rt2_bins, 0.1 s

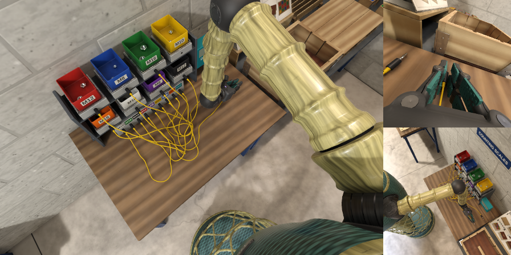R 610 -581 34, -3 -89 -45, -100 3 0, 12. Camera 306 33 984, 29 -28 -92, -72 -70 -2

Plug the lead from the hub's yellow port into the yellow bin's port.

0 128 128 137 128 128 128 255
